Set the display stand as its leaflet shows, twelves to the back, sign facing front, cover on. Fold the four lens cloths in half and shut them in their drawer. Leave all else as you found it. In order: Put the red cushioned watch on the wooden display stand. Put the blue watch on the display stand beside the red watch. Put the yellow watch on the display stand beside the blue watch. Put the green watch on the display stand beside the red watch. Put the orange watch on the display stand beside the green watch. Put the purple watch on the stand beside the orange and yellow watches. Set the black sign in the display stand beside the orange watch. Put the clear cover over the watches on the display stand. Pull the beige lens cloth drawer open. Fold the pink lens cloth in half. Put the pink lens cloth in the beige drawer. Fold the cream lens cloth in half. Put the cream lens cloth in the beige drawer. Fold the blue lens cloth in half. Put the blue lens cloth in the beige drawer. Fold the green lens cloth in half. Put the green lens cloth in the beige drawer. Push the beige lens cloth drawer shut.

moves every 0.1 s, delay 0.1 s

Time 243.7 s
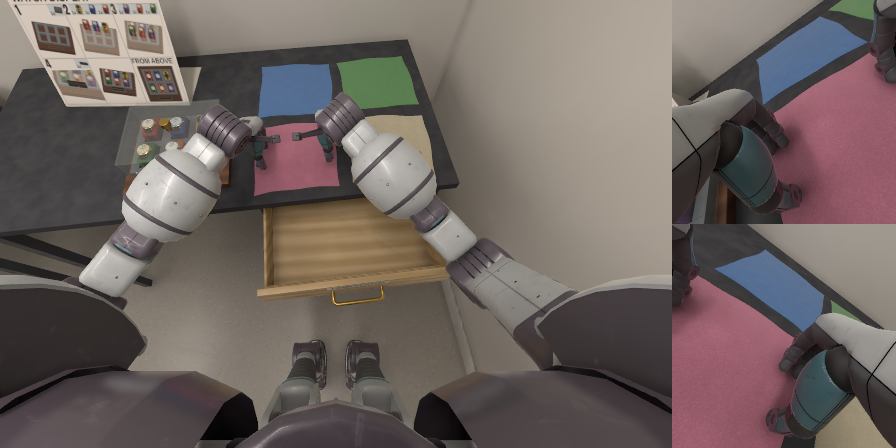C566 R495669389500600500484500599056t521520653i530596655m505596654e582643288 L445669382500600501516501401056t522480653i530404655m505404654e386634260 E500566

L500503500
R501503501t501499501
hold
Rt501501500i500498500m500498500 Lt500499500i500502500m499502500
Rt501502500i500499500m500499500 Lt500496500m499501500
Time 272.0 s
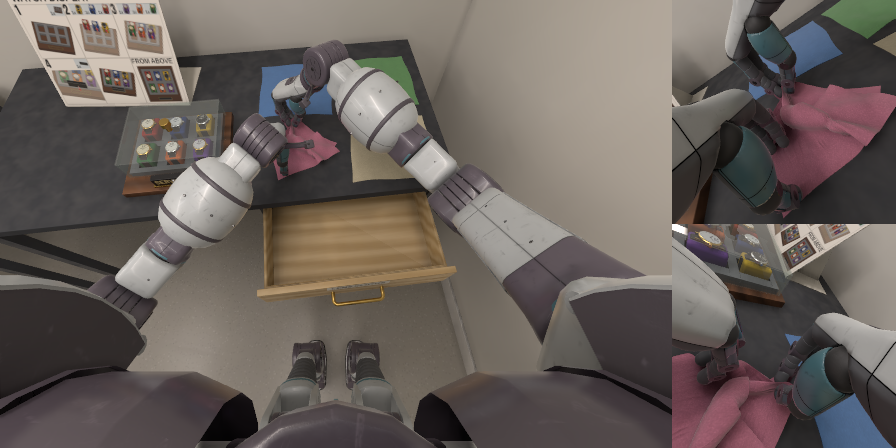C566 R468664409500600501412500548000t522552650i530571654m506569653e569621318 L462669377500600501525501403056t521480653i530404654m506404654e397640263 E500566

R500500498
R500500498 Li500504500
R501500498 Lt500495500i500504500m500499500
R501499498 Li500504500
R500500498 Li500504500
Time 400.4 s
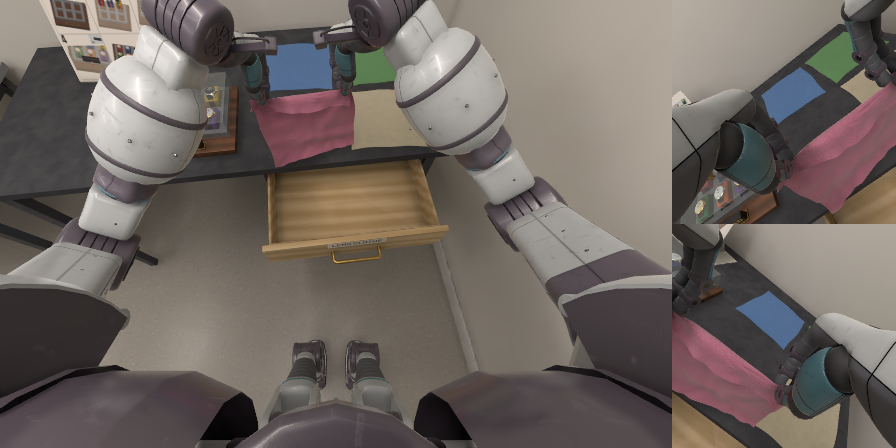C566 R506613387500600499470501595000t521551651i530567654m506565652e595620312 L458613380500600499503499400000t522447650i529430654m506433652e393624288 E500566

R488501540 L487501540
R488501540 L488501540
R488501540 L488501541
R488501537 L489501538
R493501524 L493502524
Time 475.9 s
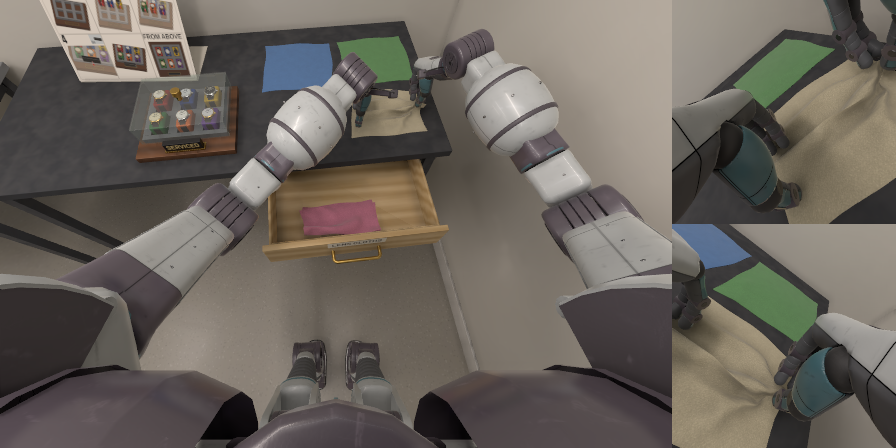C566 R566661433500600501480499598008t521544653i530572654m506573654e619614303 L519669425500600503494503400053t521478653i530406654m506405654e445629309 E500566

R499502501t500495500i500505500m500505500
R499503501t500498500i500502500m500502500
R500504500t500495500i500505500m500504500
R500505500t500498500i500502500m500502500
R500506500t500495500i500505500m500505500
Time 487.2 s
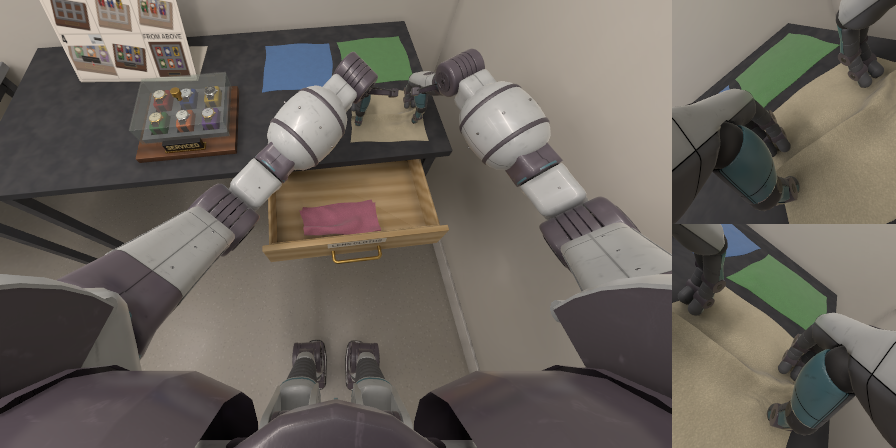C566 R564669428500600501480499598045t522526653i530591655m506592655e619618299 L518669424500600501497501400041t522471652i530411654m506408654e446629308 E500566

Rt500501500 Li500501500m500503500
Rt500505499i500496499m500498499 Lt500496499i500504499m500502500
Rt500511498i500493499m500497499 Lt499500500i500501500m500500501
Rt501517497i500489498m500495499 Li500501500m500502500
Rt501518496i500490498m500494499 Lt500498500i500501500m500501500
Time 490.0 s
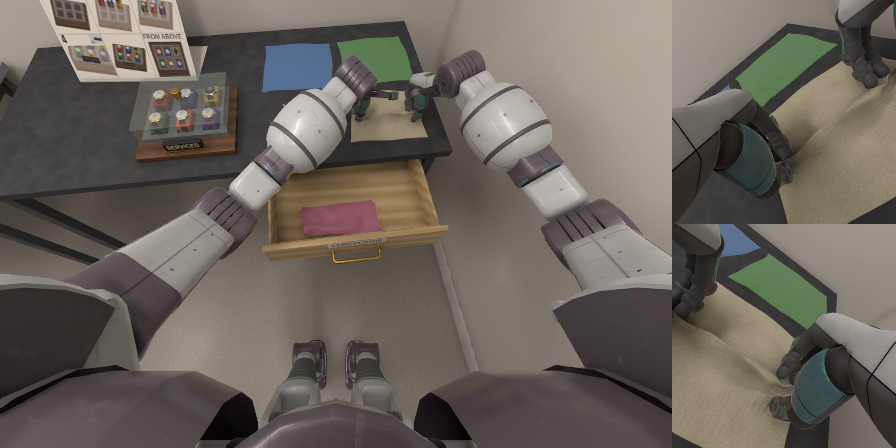C566 R564669427500600501480499598025t522536653i530581654m506583654e620618298 L518669423500600501497501400002t523449649i530429652m506424652e445630307 E500566

R500501504 L499501504t499501500i500502500
R500500505t500503500i500499500 L500500505t499503502i500500501m500500501
R499500504t500499501i500501501 L500500505t499505502i500499501
R499501503t500497501 L500500504t499505502i500498501
R500501503 L500501504m500500501
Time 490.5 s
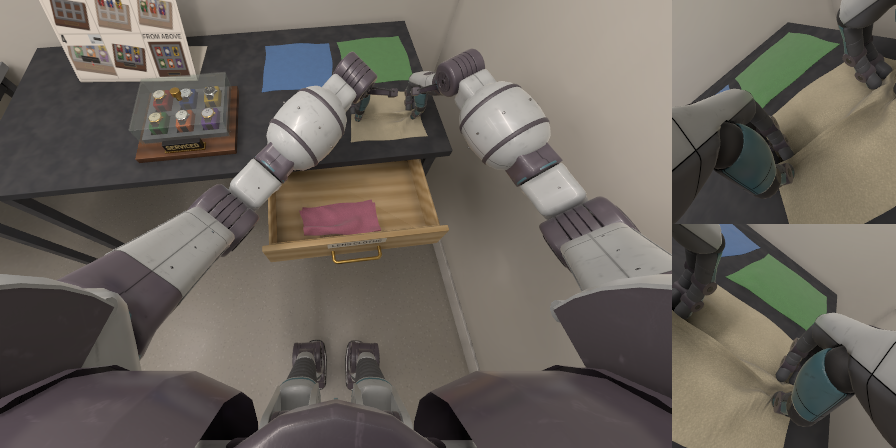C566 R564669428500600501480499598017t522542652i530578654m506580653e619618299 L518669424500600500497500400005t522453651i530428653m506426653e445629308 E500566

R500501504t500493501i500503501m500501501 L500501504t500503501
R500501505t500492501i500504501m500502501 L500501505t500503501i500498501
R500501505t499492502 L500501505
R500501504 L499502505
R500502503t499496501 L499502505
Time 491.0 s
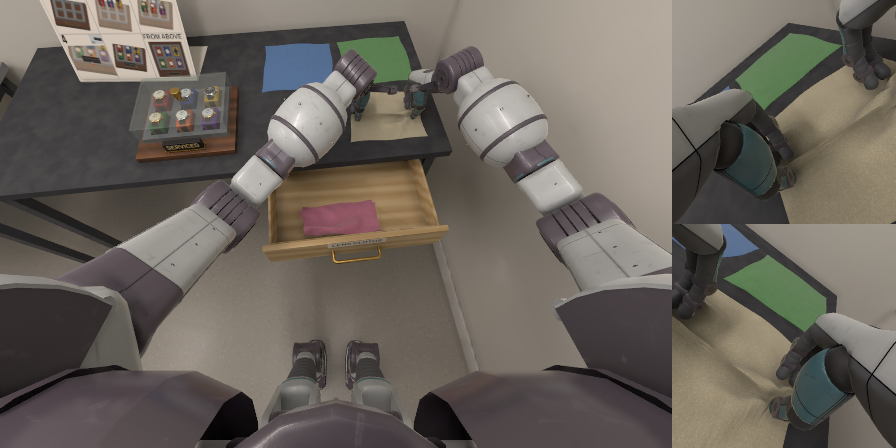C566 R564669431500600501480499598027t522534653i530582655m506582654e618617301 L518669427500600500497500400012t522458653i530426654m506426654e446628310 E500566

R500502503t499497500 L499502505
R500503504 L500502505
R500503504t499499500 L500502504
L500502503t500499500m500499500
R501503501500500500500t499503499
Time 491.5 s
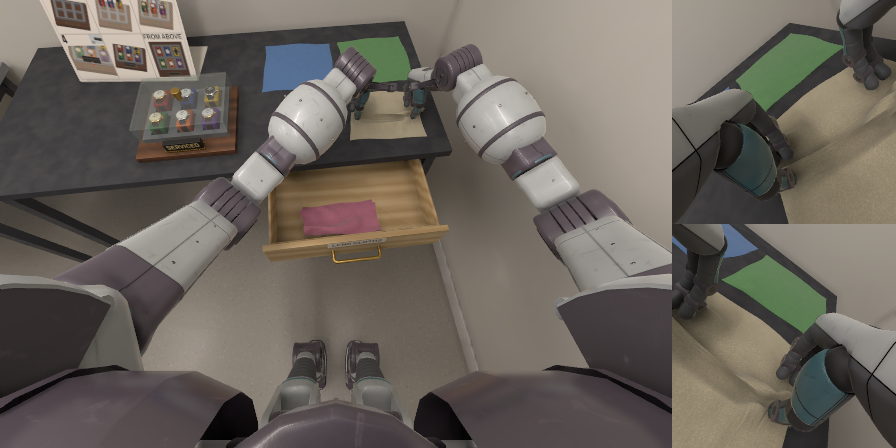C566 R564669432500600501480499598032t522529654i530582655m506582654e617617303 L518669429500600500497500400013t522460653i530426654m506426654e447627311 E500566

Rt499504499
Rt499505499
R500502501t499506499
R500501501 L499501501
Rt499503499i500502500m500502500
Lt500501499i500497500m500498500
R500500499t499499500i500503500m500503500 L500501500m500497500
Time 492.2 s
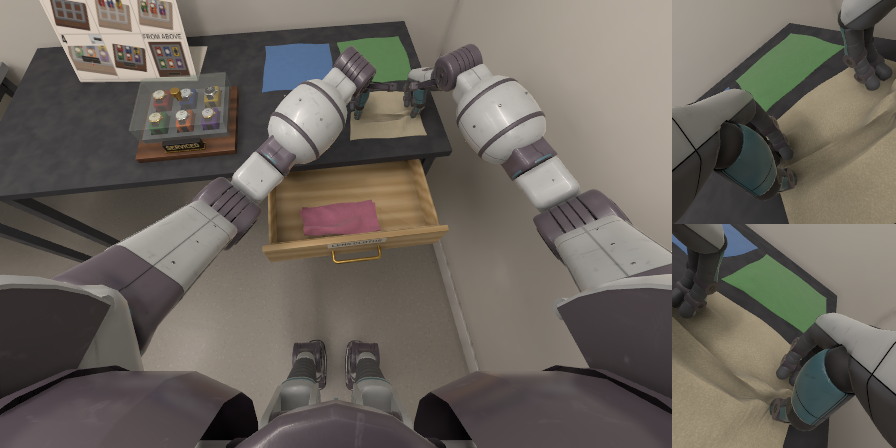C566 R564669432500600501480499598028t521534653i530582655m506583654e617617302 L518669429500600500497500400014t522460654i530426654m506425654e447627311 E500566

Rt499497500i500503500m500503500 L500501499t500505500i500493500m500494500
R501500498t500496500i500503500 Lt499503500i500497500m500497500
Rt501495500i500503500m500503500 L500500499t500506500i500495500m500495500
R500501498m500502500 L500500499t500504500i500498500m500497500
R500501498t501496501i500504500m500504500 Lt500506500i500495500m500495500
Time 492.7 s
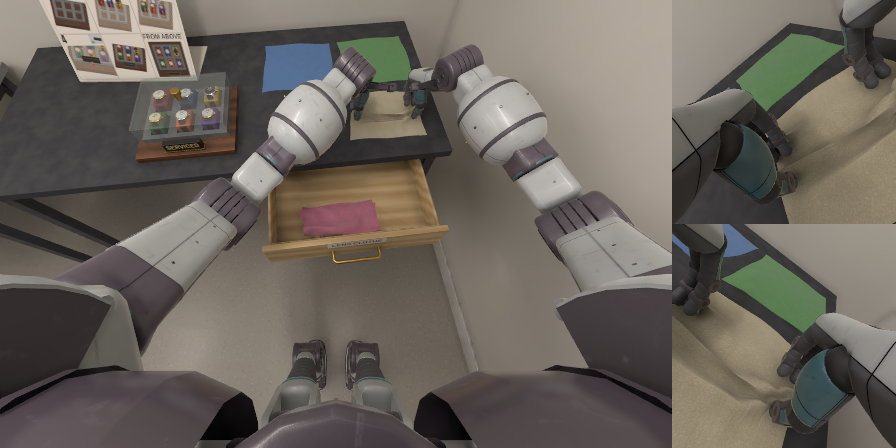C566 R564669431500600501480499598037t521530653i530587655m506587654e617617302 L517669428500600500497500400024t521464653i530420654m506420654e447627311 E500566

R500501498i500503500m500502500 L500501499t500503500i500497500m500497500
R501500498t500495500i500504500m500504500 L500501498t500505500i500495500m500495500
R501501498t500497500i500502500m500502500 Lt500502500i500497500m500497500
R501501498t500493500i500504500m500504500 Lt500505500i500495500m500495500
R500501498t500496500i500501500m500501500 L500500499i500497500m500497500
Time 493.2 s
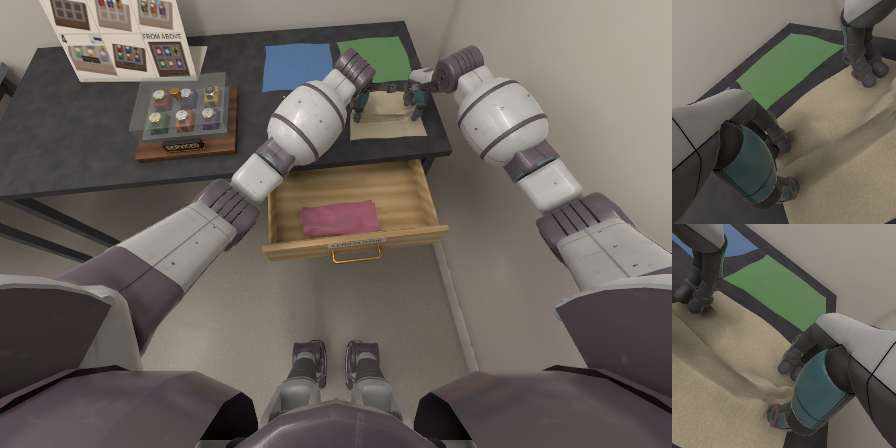C566 R564669430500600501480499598047t521525653i530592655m506592655e618617301 L517669428500600500497500400037t521470653i530413654m506413654e447627310 E500566

R500501498t500493500i500504500m500504500 Lt500505500i500496500m500496500
R501501498t500496500i500502500m500502500 L500501499
R501500498t501492500i500505500m500505500 L500501499t500504500i500496500m500496500
R501500498t501492500m500504500
Lt500504500
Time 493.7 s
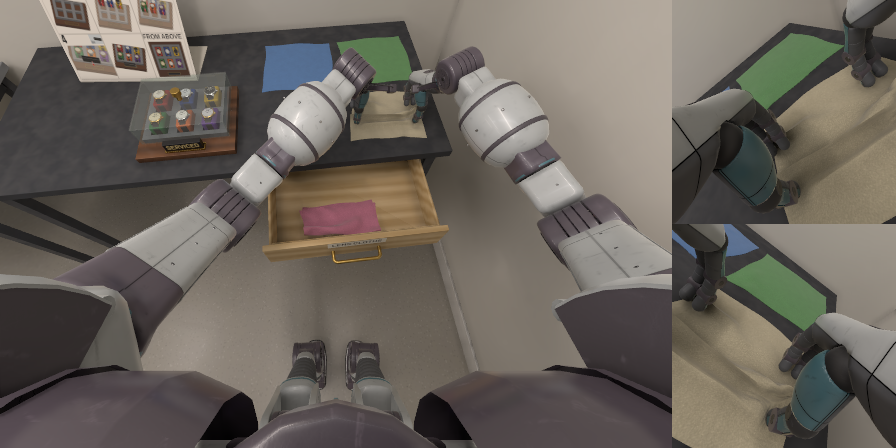C566 R564669429500600501480499598057t521519653i530596655m506596655e618618300 L517669427500600500497500400047t521475653i530408654m506408654e447627310 E500566

Rt500499500 Lt500503501
Rt499503500
Lt501501501
hold
Rt500501500
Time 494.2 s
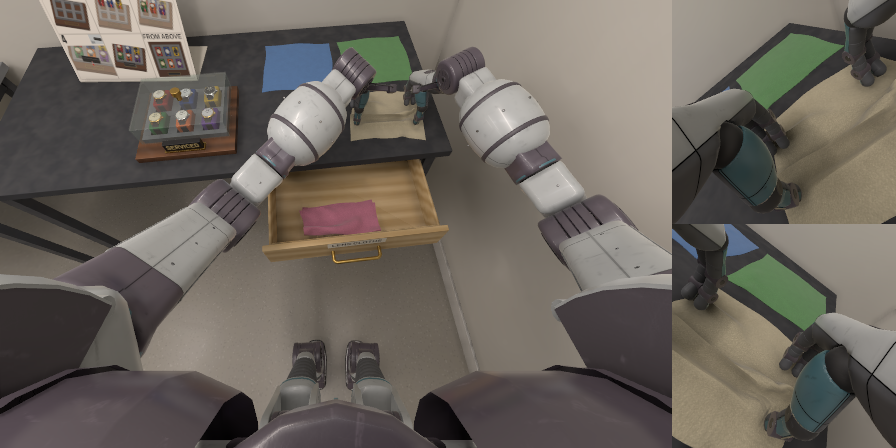C566 R564669429500600501480499598063t521516653i530599655m506599655e619618300 L517669427500600500497500400052t521479654i530406654m506406654e447627310 E500566

R500501500
R500502500 L500502499501500500500
R500502499501500500500t500498500i500503500m500503500 L500502499502500500500t501504500i500497501m500497501
R500502498 L500502498t501505499i500497500
R501502496t500497500 L500503497t501505500m500498500
R501502495t501494500i500503500m500503500 L500502496t500509500i500496500m500496500
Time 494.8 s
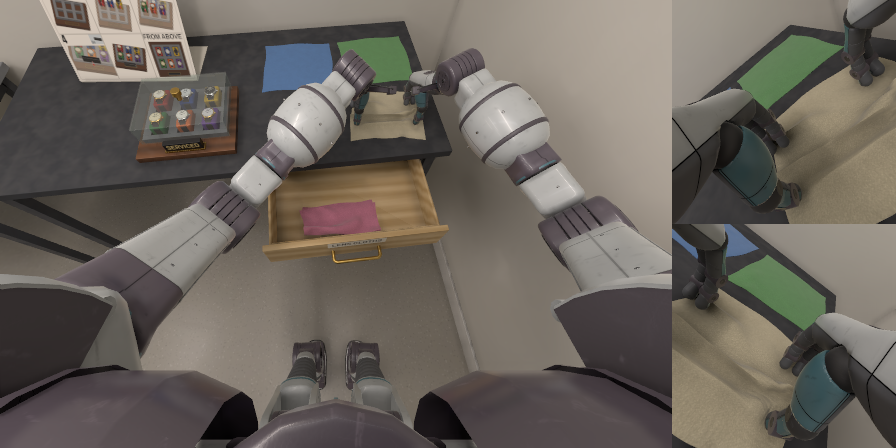C566 R564669429500600502480498598064t521517653i530601655m506602655e619618300 L517669427500600502497502400055t521479653i530404655m506403655e446628310 E500566

R501502495i500502500m500501500 L500502495t500508501i500498500m500498500
R501502495t501490500i500505500m500504500 L500502495t500513500i500496500m500496500
R501502495t500493501i500501500m500501500 L500502495t501510500i500499500m500499500
R501502495t500490500i500504500m500504500 L500503495t501514500i500496500m500496500
R501502496t500492500i500501500m500501500 L500502496t501510500i500499500m500499500
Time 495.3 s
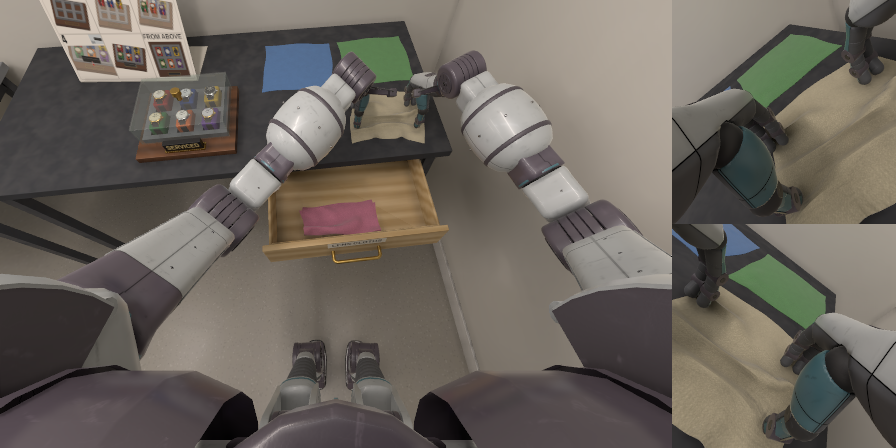C566 R565669427500600502480498598073t522512653i530605655m506605655e620618298 L518669425500600502497502400064t521484653i530400655m506399655e445629308 E500566

R501502496t500489500i500504500m500505500 L500502496t501513500i500496500m500496500
R501502495i500502500m500502500 L500503496t500510500i500498500m500498500
R501502495t499489499i500505500m500505500 L500503495t500512500i500495500m500495500
R501502495 L500503495t500510500i500498500m500498500
R501502496t499489498i500506500m500506500 L499503495t500512499i500495500m500495500
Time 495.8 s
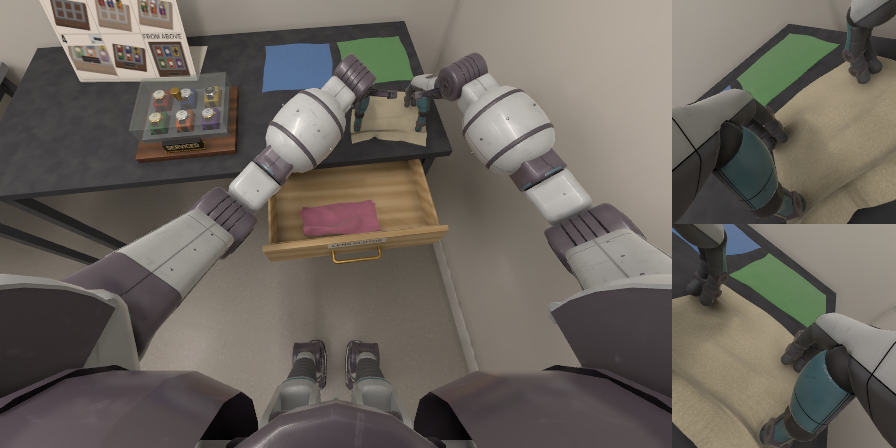C566 R565669425500600502480498598088t522502653i530611655m505610655e621619296 L518669423500600501497501400077t522492653i530394655m505394655e445630307 E500566

R501502496 L499503496i500497500m500497500
R501502496t500490499i500506500m500506500e506498496 L499503496t500512499i500494500m500494500
R501501495t500493499i500503500 L499503495i499497500
R502501495t499491499i500505500m501507500 L499503495t500513499i499494500m500493500
R501502495t499495500m500504500 L499503495i500497500m500496500
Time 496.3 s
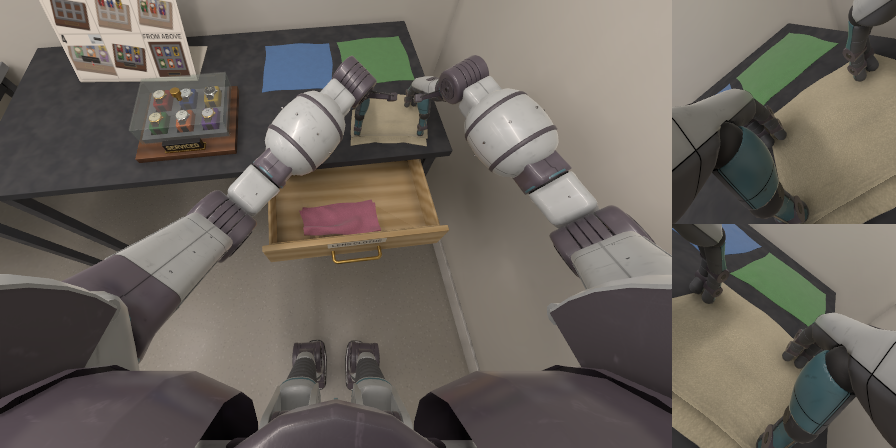C566 R566669422500600502480498598105t522492652i530618655m505618655e623618295 L517669421500600501497501400091t522499653i530388655m505388655e444631306 E500566

R501502496t499493499i500505500m500505500 L499503495t499513498i500494500m501493500
R501502496t499496499 L499502496m501494500
R501502495t500494498i500504500m500504500 L499503496t499511498i500494500m501491500e495501498
R501502495t500494498i500503500m500504500 L499503496t499508498m500493500
R501502495t500493497i500504499m500505500 L499503495t499510498i500495500m500492500
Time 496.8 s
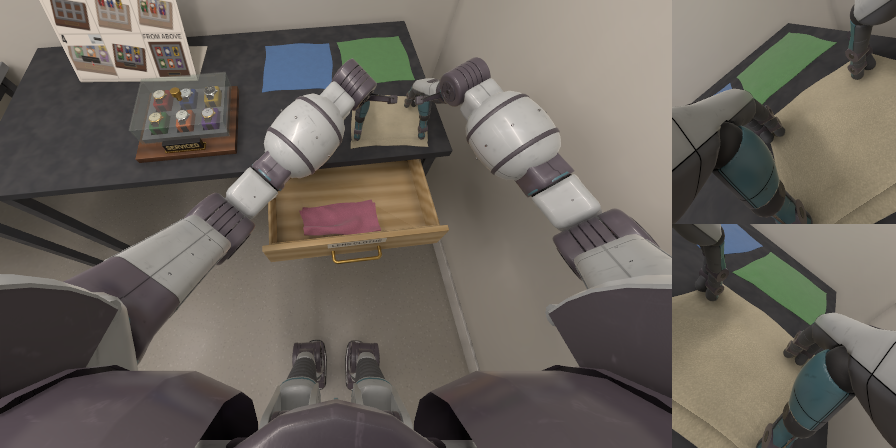C566 R566669420500600502480499598117t521488652i530626655m506625655e625618293 L517669419500600502497502400112t523511653i530379655m506378655e443632305 E500566

R501502496 L500502495t498511496i500496500m500493499
L500502497i500495499m499493499
R501501499 Lt499507497i500496499m499494499
Rt500497499 Lt500502499
Rt501500500 Lt500499500
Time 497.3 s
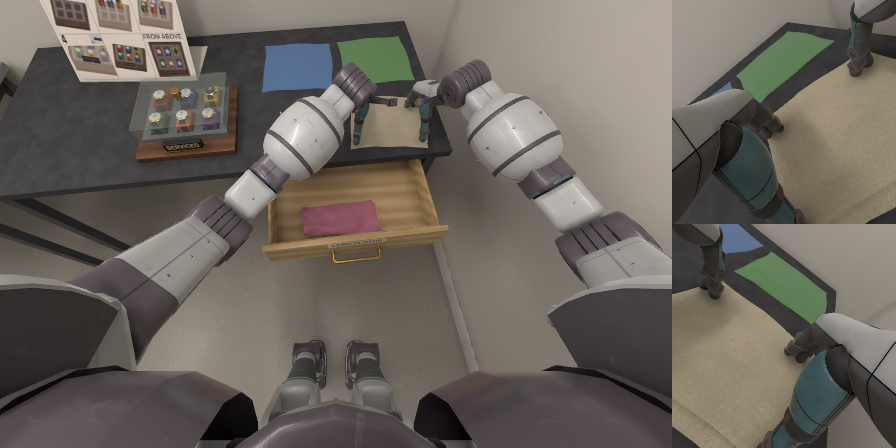C566 R566669419500600502480498598119t521483650i530629654m506629655e626618292 L517670418500600502497502400119t521521649i530372654m506370654e442632304 E500566

Rt500503501 Lt500497500m500497500
Rt500505502 Lt502495501m500498500
Rt500507502 Lt503494502
Rt500508502 Lt504493502m500501500
Rt501508502 Lt504493502m500502500
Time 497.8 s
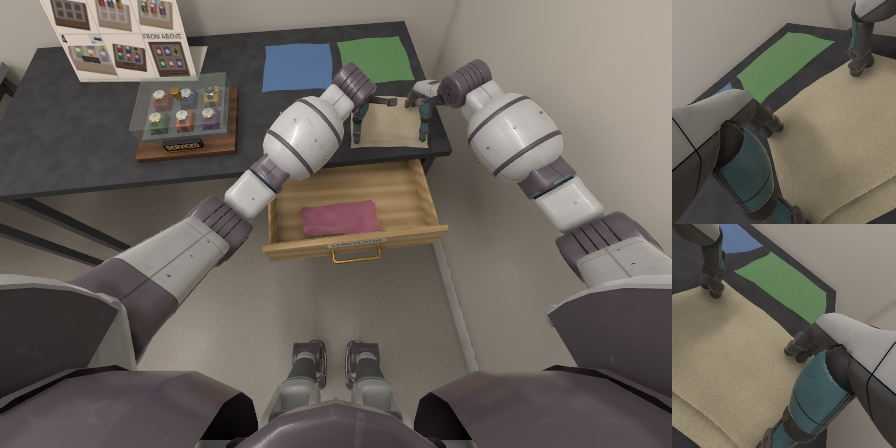C566 R566669419500600502480498598119t522487651i530629654m506629655e626618292 L517669418500600502497502400119t523516650i530371654m506368654e442632304 E500566

Rt500504501 Lt503493502m500503500
Lt504494501
Rt500502500
hold
Lt502498501
Lt501498501
hold
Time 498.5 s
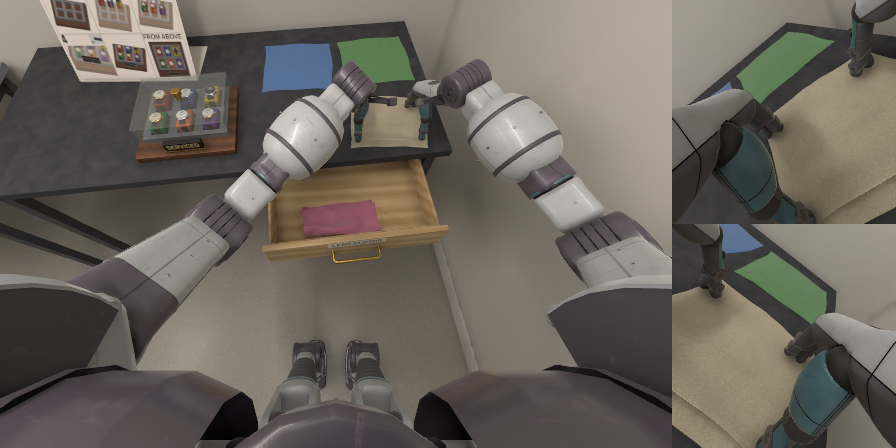C566 R566669419500600501480499598118t522491652i530629654m506629655e626618292 L517669418500600501497501400118t527510651i530371654m506371654e442632304 E500566

Lt499497501
hold
Lt498497501
hold
hold
Rt501502500 Lt498497500
Lt497497500
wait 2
Lt497498500
L499502501501500500500
R500501501 Lt497497500
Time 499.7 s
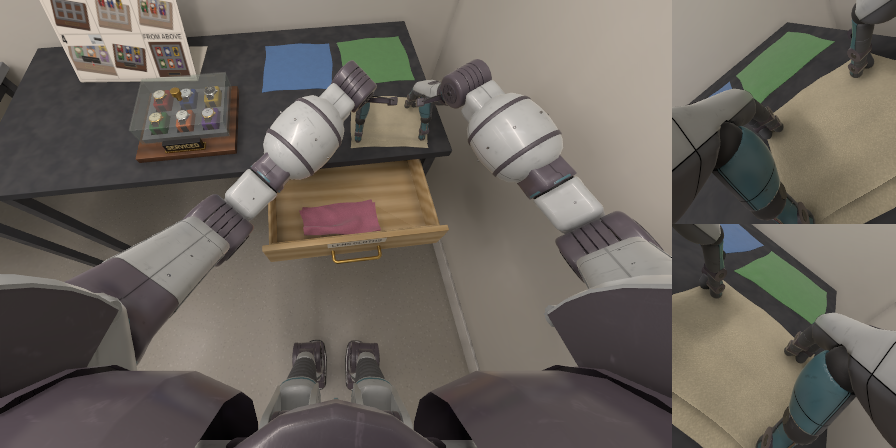C566 R566669419500600501480499598118t522491652i530629654m506629655e626618292 L517669418500600501497501400118t525509652i530371654m506371654e442632304 E500566

R500499501 L499500501t497497500
R500497501 L499498501t496497501
R500494501 L500495501
R500492500t499501502i500498501m500497500 L500493500t498497502i500504501m500504500
R500492499t499497501i499500500m500499500 L500493499t500505500i500501500m500501500
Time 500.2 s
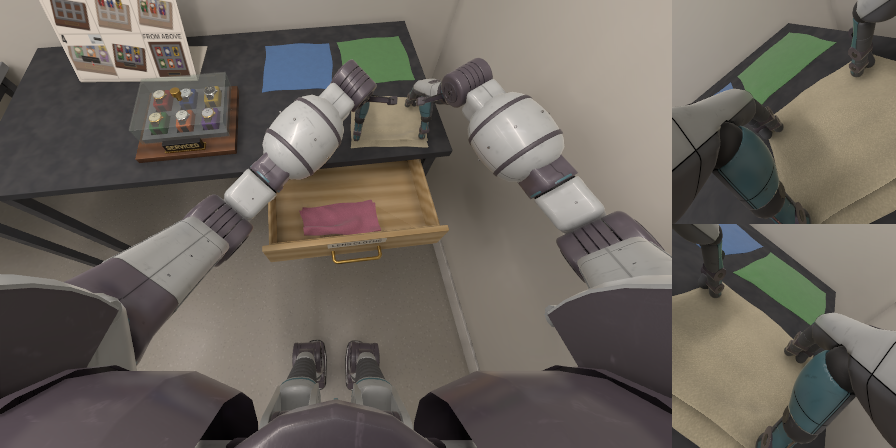C566 R566668419500600502480498598116t523493652i530629654m506629655e626618292 L517668418500600502497502400115t521506652i530371654m506371654e442632304 E500566

R500494499t499498501i500498501m500497500 L500495499t501502501i500502501m500502501
L501497499t501503500
R500499500499501500500t500502500i500497500 L501499500499500500500t500498500i500504500m500504500
Ri500499500 Lt500494501i500504501m500501500
R500501499t500506501i500497501m500498500 Lt500499500i500499500
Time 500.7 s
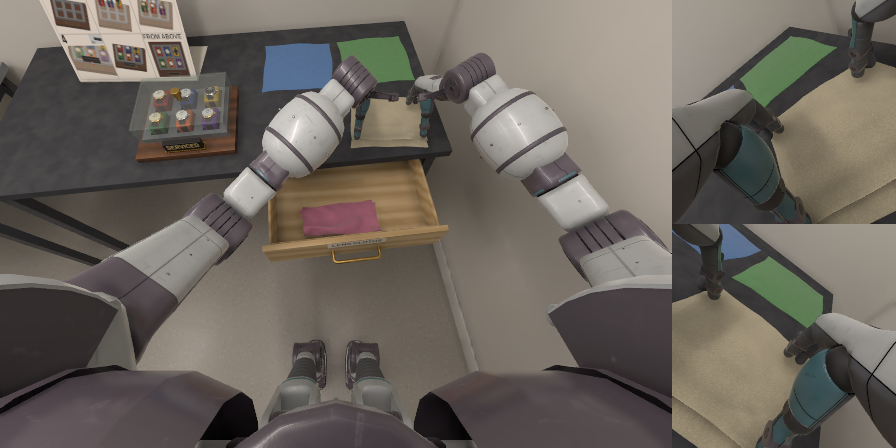C566 R566665419500600502481498598114t522491653i530625655m506626655e626617293 L517666418500600502497502400113t521509653i530375655m506374655e442632305 E500566

R500501499499501500500t500502500i500498500 L501500499499500500500t500498500i500501500m500502500
Rt500504500i500496500m500495500 Lt500497500i500503500m500505500
R500500500t500503499m500495500 L501500499t500496500
R501501499499501500500t500504500i500497500m500495500 L500501499499499500500t500496500i500502499m500505500
Rt500504500i500496500m500495500 Lt500497500i500503500m500505500
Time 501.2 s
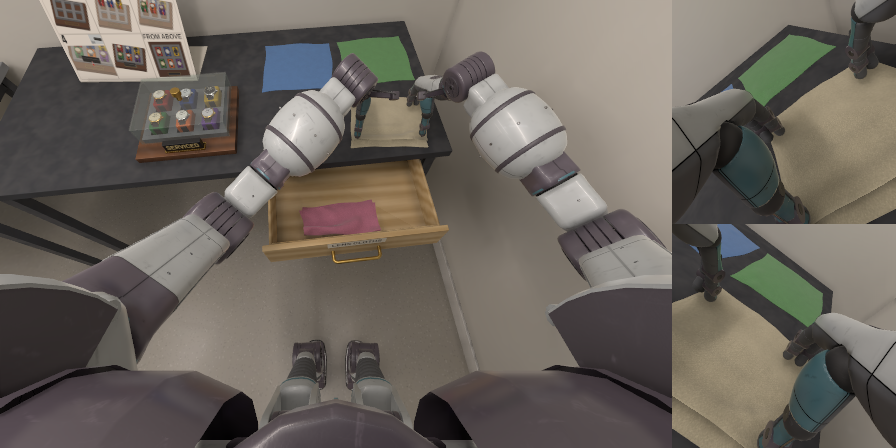C566 R566665419500600500482500598103t522497653i530621655m506621655e626617293 L518666418500600501497501400104t521503654i530379655m506379655e442631305 E500566

R500500499t500505500m500495500 L500500500499500500500t500497500i500503500m500505500
R500500499499501500500i500497500m500495500 L500500499t500497500i500504500m500505500
Rt499504500i500497500m500495500 L501500499t500497500i500506500m500505500
R500500499t499503500i500497500m500495500 L501501499499500500500t500497500i500503500m500505500
R500500499499501500500t500505500i500495500m500495500 Lt500497500i500503500m500505500
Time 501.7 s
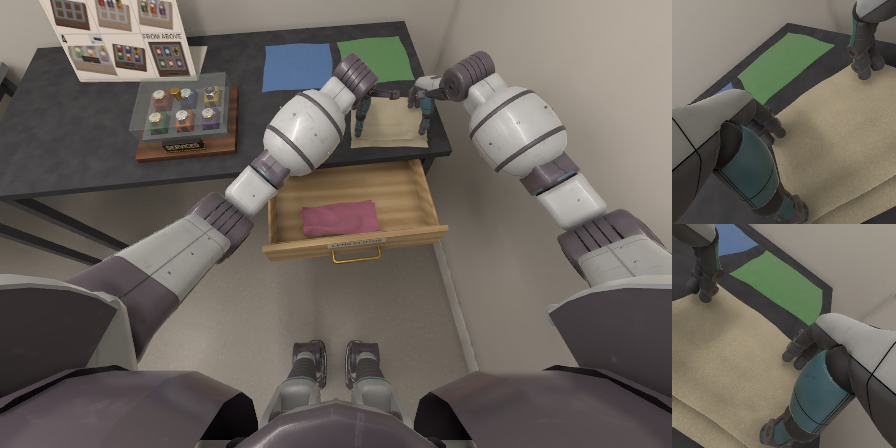C566 R567665418500600499484501599091t522503653i530616655m506613655e626617293 L518666417500600499498499400091t522498654i530385655m506387655e443631305 E500566

Rm500495500 Li500503500m500504500
R500500500t500504500i500495500m500495500 L500500499499499500500t500498500i500506500m500505500
R501501499499501500500t500504500m500496500 Lt500497500i500504500m500504500
Rt500504500i500497500m500495500 L501500499499500500500t500495500i500505500m500505500
R500500499t500504500i500497500 Lt500492500m500504500
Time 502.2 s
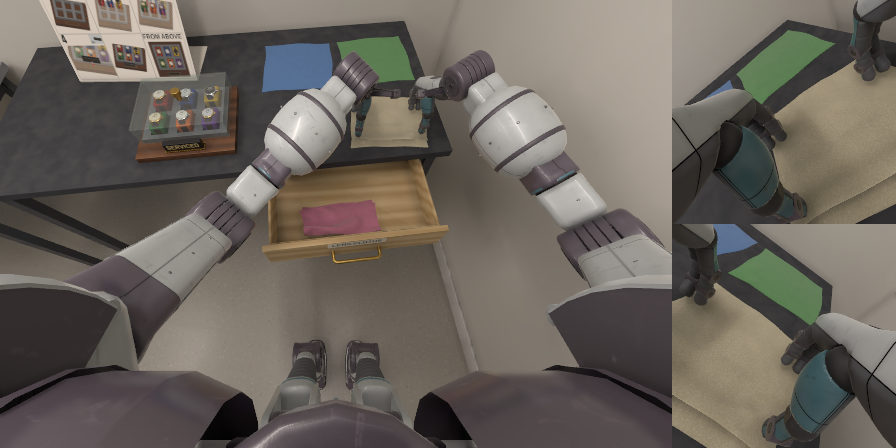C566 R567665418500600498485502599077t521509653i530609655m506606655e626617293 L518666417500600498499498400081t522494654i530391655m506394655e444631305 E500566

R500500499499501499500t500504500i500494500m500495500 Lt500491500i500504500m500505500
Rt500504500i500496500 L501501499499500500500t500498500i500504500m500504500
R500500499t500504500i500495500m500495500 Lt500498500i500506500m500505500
R501500499499501500500t500504500i500496500 Lt500497500i500504500
Rt500504500i500496500m500495500 L500500500499500501500t500494500i500504500m500505500
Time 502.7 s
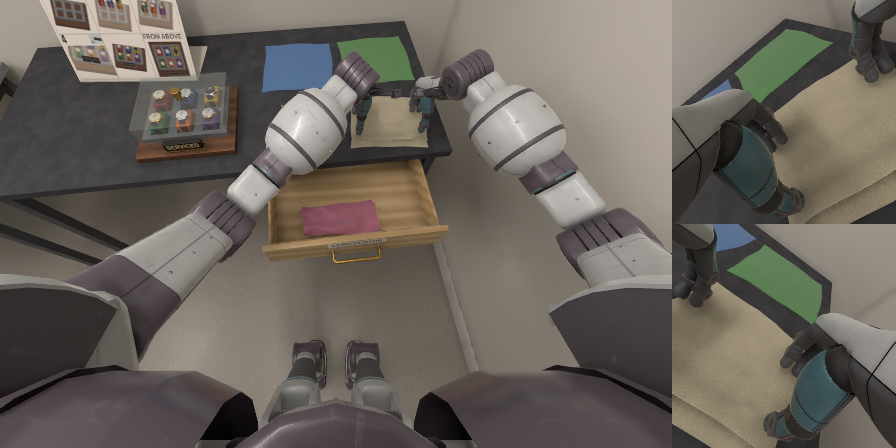C566 R567665417501600497486504599065t521515653i530603655m506599655e626617293 L519666416500600496498496400066t522486654i529398655m506401655e444631305 E500566

R500500500t500504500i500495500m500496500 L500500499t500497500i500505500
R500501499499501500500t500504500i500495500m500495500 L501500499499499500500t500497500i500505500m500505500
Rt500504500i500495500 Lt500496500i500506500
Rt500504500i500494500m500495500 L501500500499500500500t500494500i500506500m500505500
Rt500504500i500494500 Li500506500
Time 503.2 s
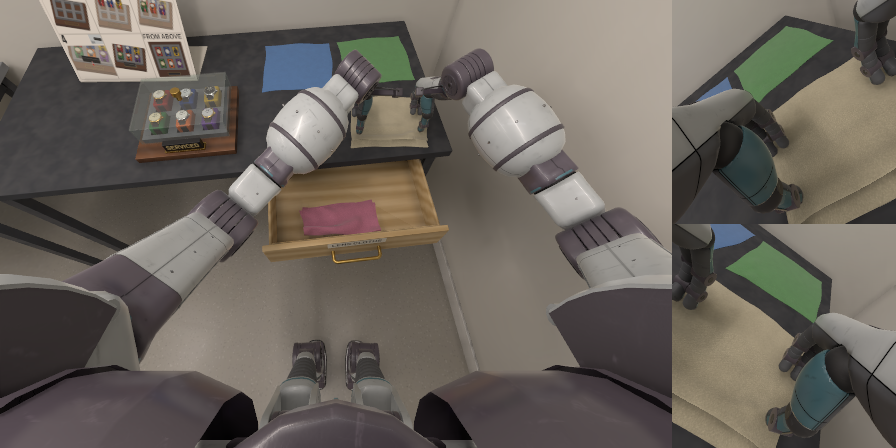C566 R567666417500600495488505599052t522521653i530595655m506592655e625618294 L519666416500600495499495400053t522480654i529406655m506408655e445631306 E500566

R500501499499501500500t500504500i500495500 L501501499t500495500
R500504499t500504500 L500503499t500499500
R500505499i500496499m500498499 L500504500t500493499i500505499m500503499
R501506500t499500500i500499500m500499500 L500505500t500497500i500501500m500501500
R501506500t500501500 L501505500
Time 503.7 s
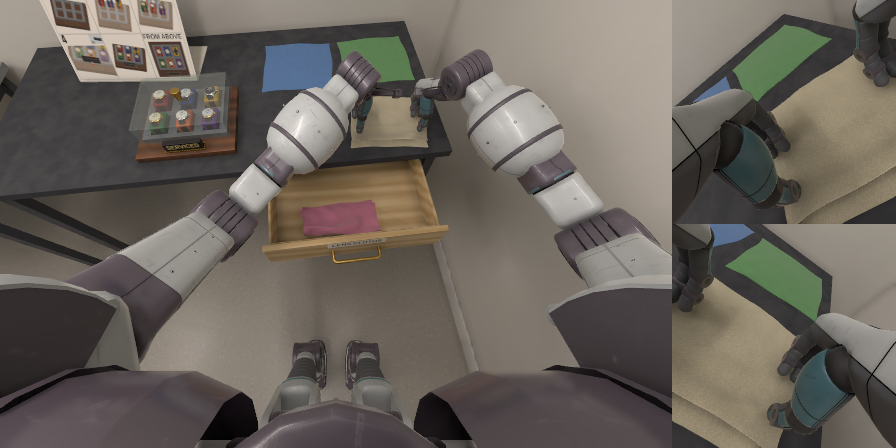C566 R567667416500600494489506599041t522527653i530588655m506588654e625618294 L519667416500600494499494400041t522474654i529413655m506412654e445631306 E500566

R500505500m500501500 L500505500m500499500
R500504500 L500503500
hold
Ri500501500
hold
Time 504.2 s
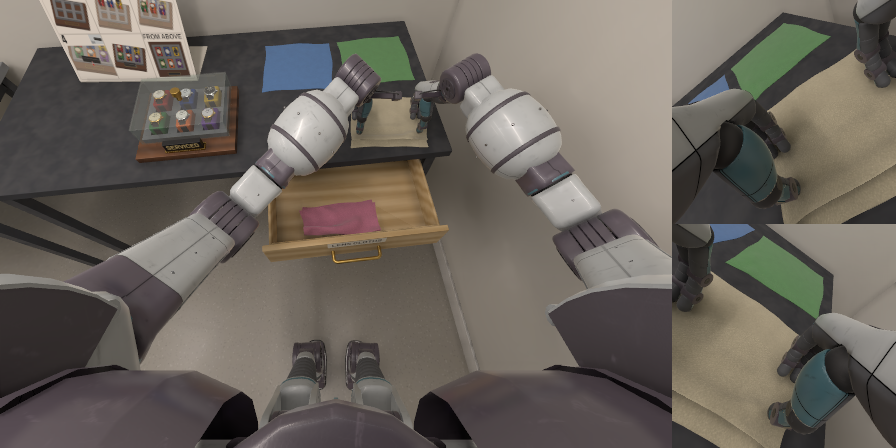C566 R567669417500600494489506599040t521528653i530587655m506588654e625618293 L519669416500600494499494400039t522472654i529413655m506412654e445631306 E500566

Li501499499
L500502500
R500502500i501502500 Li501499500
R500503500 L500502500
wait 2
R499503500502500500500 L500503500502500500500m499500501
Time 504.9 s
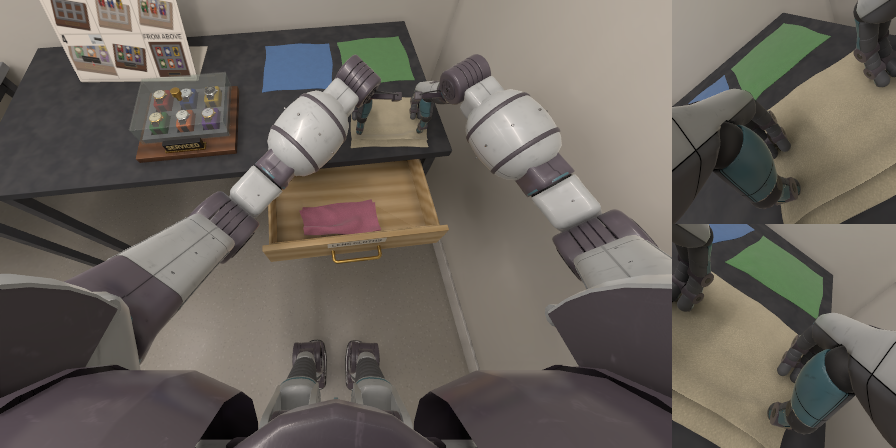C566 R568669417500600495489505599040t521528653i530588654m506588654e625619293 L519669416500600495499495400040t522472654i530412654m506412654e445631306 E500566

R499503500504500500500 L500503500504500500500
R499503499m499500501 L500503499i500499501
Rt500502500i500501501m500499501 Lt500499499i500501500m500501500
Rt500504500i500499500m500499500
R500503501500500500500t501510498i499494499m500497499 Lt500498500i500503500
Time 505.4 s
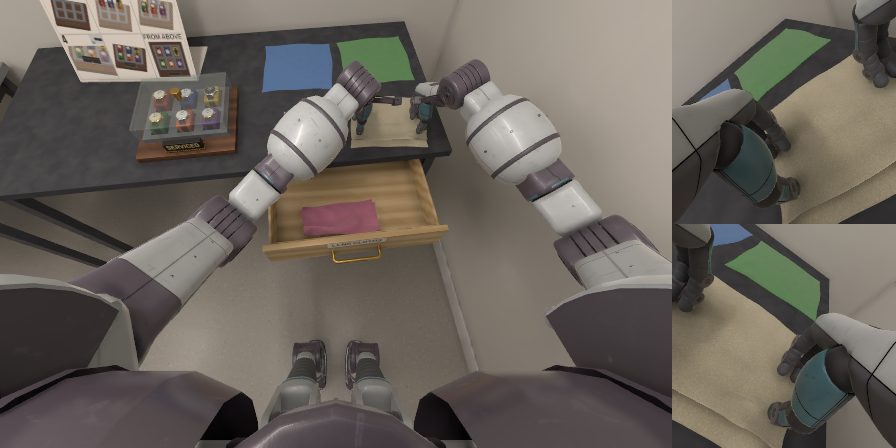C566 R567669417500600499489501599039t521528653i530588655m506588655e625620292 L519669416500600499499499400039t522471654i530412655m505412655e444633304 E500566

Rt501517496i499490497m500495498 Lt500496500
Rt501519495i500488497m500494498 Lt500490498i499507498m500503499
Rt501513497i500491498m500495499 L499503500500500500500t501483496i499512497m501506499
Ri500494500m500496500
Rt500504500i500495500m500497500 Lt499505502i500498502m500498501
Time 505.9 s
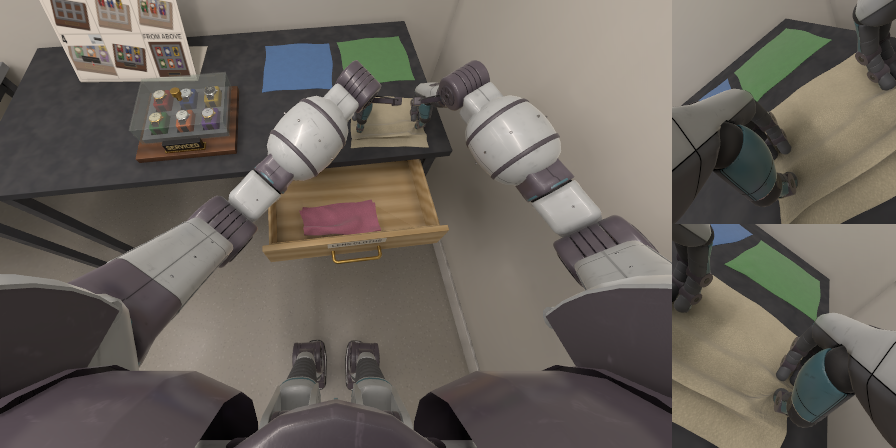C566 R567670417500600499489501599011t523547649i530577652m506582652e625620291 L519669416500600499499499400024t522461651i530419653m506414654e444633303 E500566

Rt500503500i500495499m500496500 Lt499509503i500495502m500499501
R500501499500499500500i500495499m500496500 Lt500500501i500502500m500502500
Ri500497500 Lt501487497i500509498m500506499
Rt499499501i500499501 Lt502484495i500510497m500507498
Rt499496502i500501501m500500501 Lt501488496i500508498m500507499
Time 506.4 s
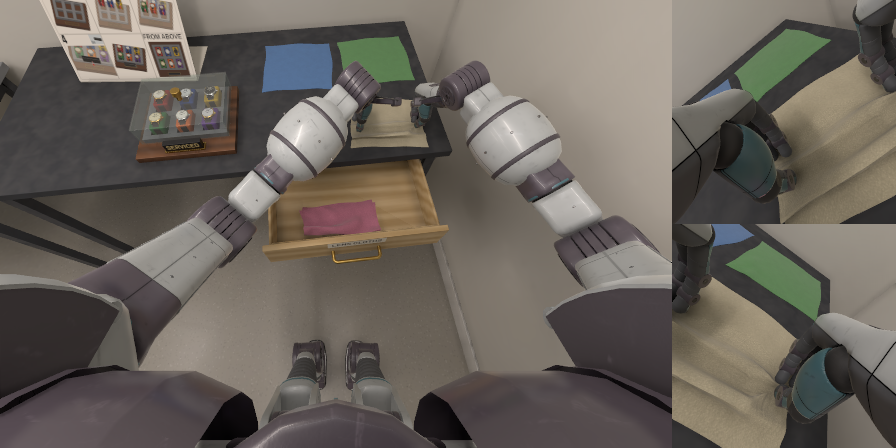C566 R567670417500600499488501599002t523551649i530571652m506576653e625620291 L519669416500600499499499400016t522457652i529424653m506417654e444633304 E500566

Rt499495502i500502501 Lt500495499i500504499
Rt499495502i500503501 Lt500499500i500502500
Rt500496501i500503501 Lt500501501i500501500
Rt500496501 Lt499503502i500500501m500501501
Ri500503501 Lt499505502i500498501m500500501
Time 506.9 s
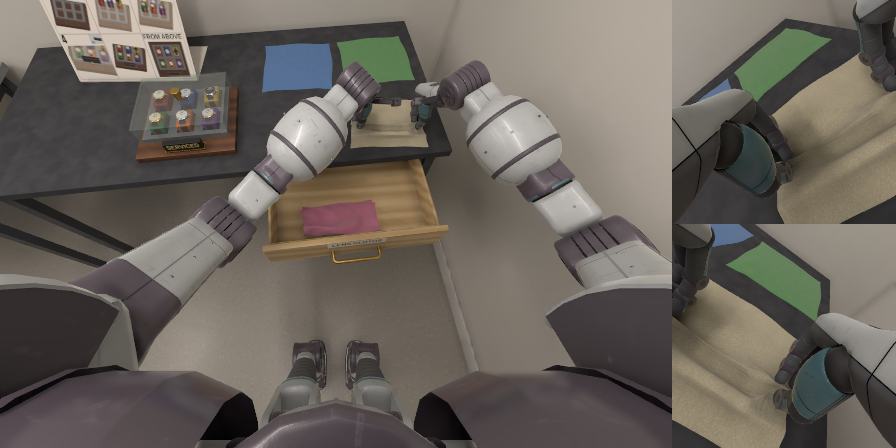C566 R567669417500600499488501599008t522546652i530572653m506576654e625620291 L519669416500600499499499400003t523449650i529429652m506423653e444633304 E500566

Lt499503501i500499501m500501501
Lt499502501
Rt500497501 Lt500502501i500499501
Ri500503501m500501501 Lt500502501
R500501500 L500501500t500503500i500498500m500499500
R500500500499500500500 L500500500498500500500t500504501m500500501
R500500501497500500500 L500500501497500500500t500508501i500493501m500497501
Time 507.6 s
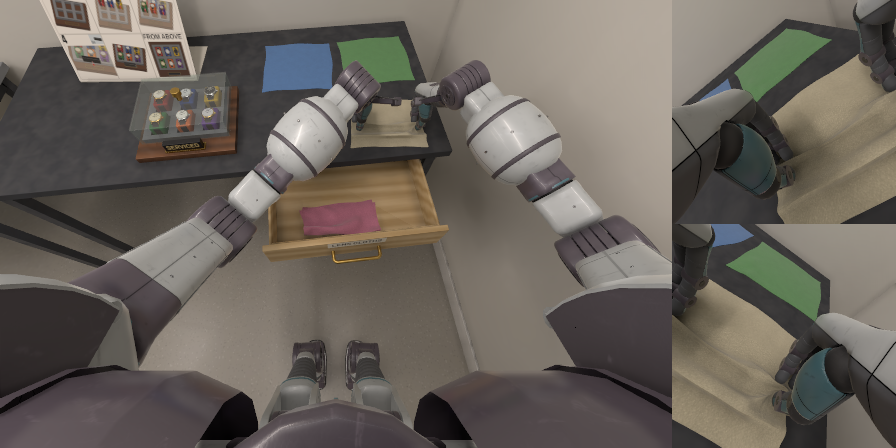C566 R567669417500600499488501599012t522543652i529574654m506577654e626620291 L519669416500600499499499400010t522456652i529427654m506423654e444633304 E500566

R500500502496500500500 L500500501496499500500t500508501i500493501m500496501
R500500501 L500500501
R500500500t500496501i500504501m500502500 L500500501499500500500m500496500
Li501497500
Ri501505501m500502500 Lm499497500
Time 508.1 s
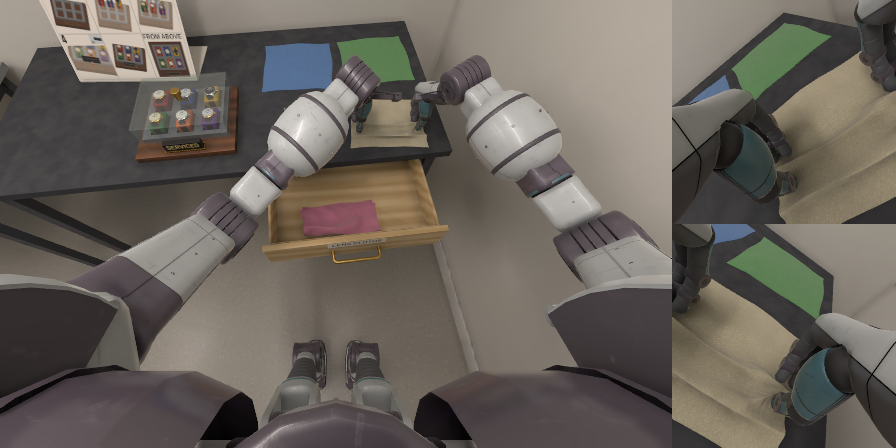C566 R567669416500600495488505599017t521540653i529576654m506578654e625619293 L519669416500600495499495400024t522464653i529421654m506419654e445632305 E500566

Rt500498500 Lm499500500
Lm500501500
Li500501500
Ri500502500
hold
R500502500
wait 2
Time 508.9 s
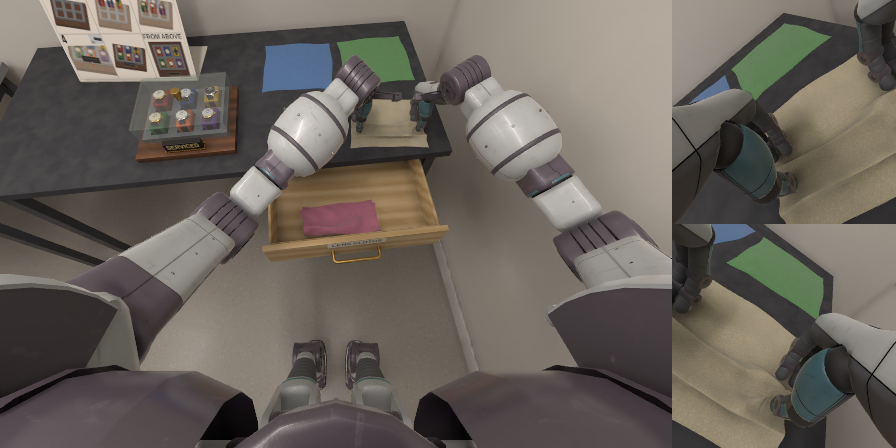C566 R567669417500600495488505599022t521537653i530580654m506579654e625619293 L519669416500600495499495400025t522464653i530419654m506419654e445632305 E500566

R500502500501500500500i499501500 L500502499501500500500
R500503499502500500500 L500502499502500500500
L500502499502500500500
Rt500501500i500500501m500499500 L500502500t500499500m500501500
R500502500500501500500t500503499 Lt500497499i499501500
Rt501508498i500496499m500498499 L500502501500500500500t501491498i499505499m500502499
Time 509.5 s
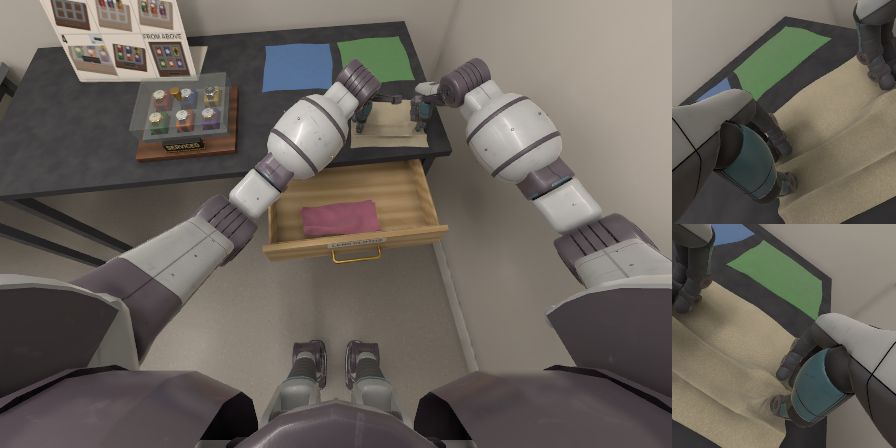C566 R567669417500600497488503599021t521537653i529580654m506579654e625619292 L519669416500600498499498400025t522464653i530419654m506419654e445632304 E500566

R501503500500500500500t501515496i500492497m500495498 L500502500t501485496i500509497m500504498
Rt501516495i500490496m500495498 Lt501484495i500511497m500505498
Rt501512496i500491497m500496499 Lm500505499
hold
Rm500498500 Lt500496499i500504499m500503500
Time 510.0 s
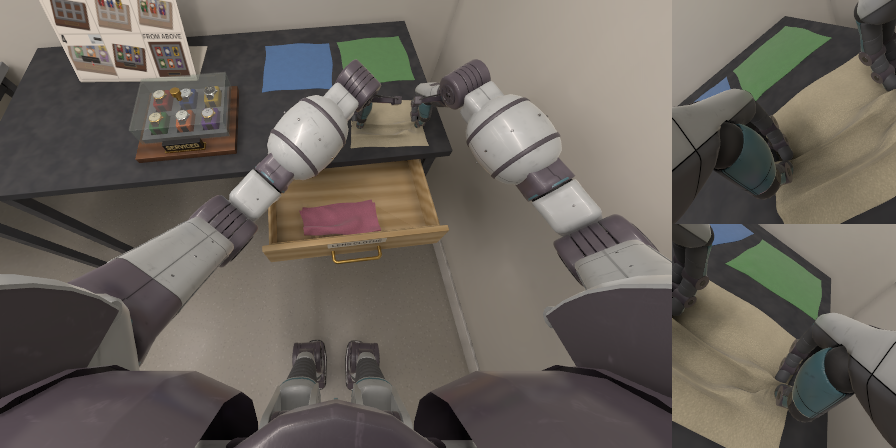C566 R567670416500600498489502599000t522552649i529572652m506574652e625619291 L519669415500600498499498400002t523448649i530429652m506424652e445633304 E500566

Ri500495499 Lt500495499
Rt501506499m500497500 Li500505499m500503500
Rt501507498i500494498 Lt500494499
R500501500501500500500i500493498m500497499 L500501500501500500500i500506498m500503499
Rt500508497m500497499 Lt501493498i500507498m500504499
Lt501493498
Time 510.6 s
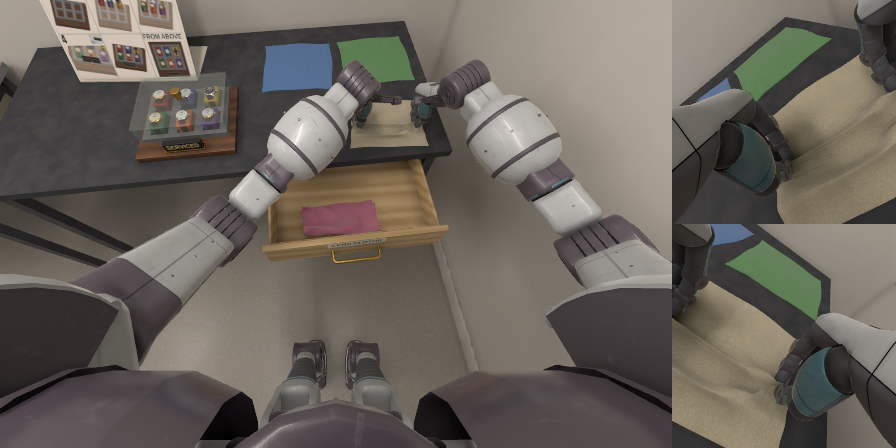C566 R567670417500600499489501599000t523552650i530572653m506572653e625619291 L519669416500600498499498400000t522447650i530429653m506427653e444633304 E500566

Li499508498
Rm500498499 Lt501492497m500503499
Lt501491497i499508497
hold
Li500509497m501503499
hold
hold
hold
Lm500503499
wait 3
R500498500 L500498500
R500494500 L500494500
R500491500 L499492500t501490497m500503499
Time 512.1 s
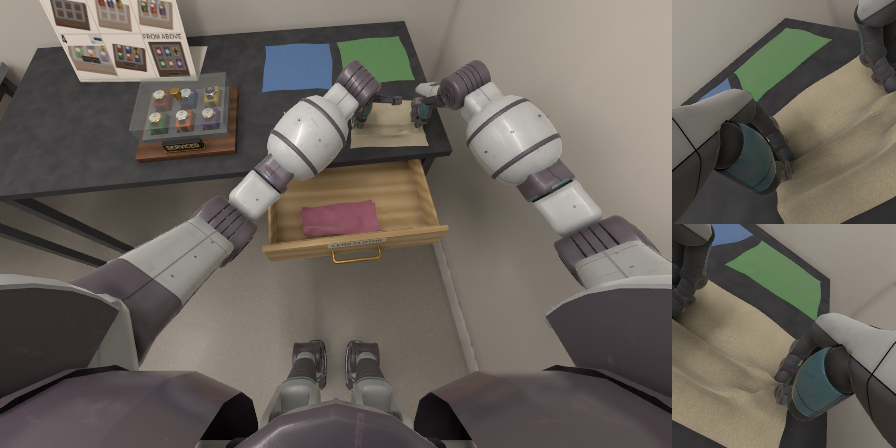C566 R567669416500600499489501599000t523553650i530572653m505571652e625620291 L519669415500600498499498400000t522448650i530429653m506430653e444633304 E500566

R499489500 L499490500e496496504
R499491500 L500491500
R500492500 L500491500t501490496i500510497m500503499
R501492500i500492498 L500492500
R500492500 L500492500
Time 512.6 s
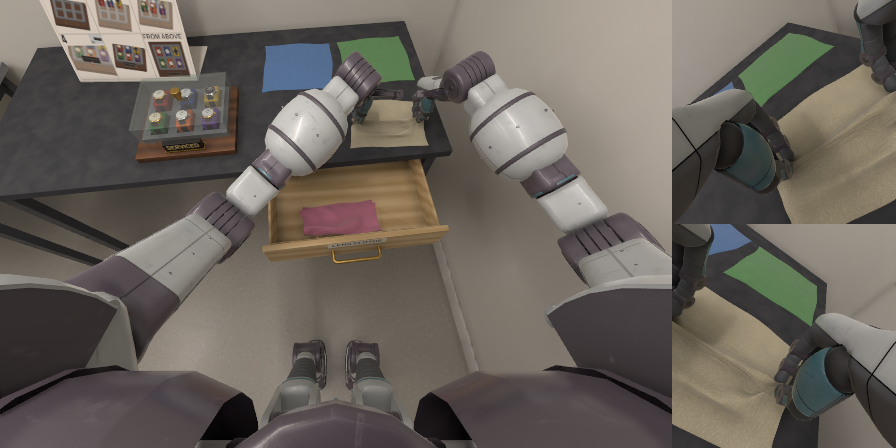C566 R567664416500600499489501599000t523553650i530572653m506570652e626618292 L519664415500600499499499400000t522447651i530430654m506431653e443631305 E500566

Rm501498500 Lt501489496m500503499
Rt501509497 L500498500
hold
R500500500i499492497m500498499 Li499510497m500503499
Rt501510497
